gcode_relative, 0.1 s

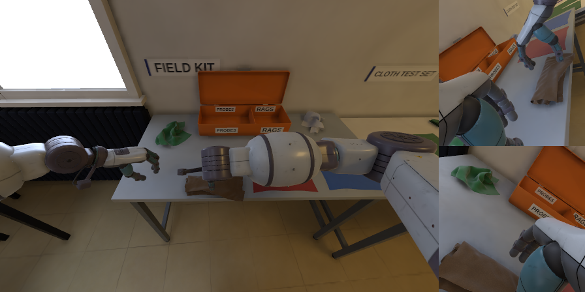R 568 29 899, -1 0 -100, 100 1 -1, 80, tips 21 8 153, 30 108 155, 6 109 155. L 558 279 933, 10 -13 -99, -63 76 -17, 30, tips 22 -33 153, 30 -84 154, 6 -84 155. Base. Head 0 45. Camera 197 0 1446, 71 0 -71, 0 -100 0

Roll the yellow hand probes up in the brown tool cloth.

T1 G91 G1 X0.4 Y-0.2 Z-1.0 A0.0 B0.0 C0.0 S82.0
T2 G91 G1 X0.0 Y0.0 Z0.0 A0.0 B0.0 C0.0 S30.1
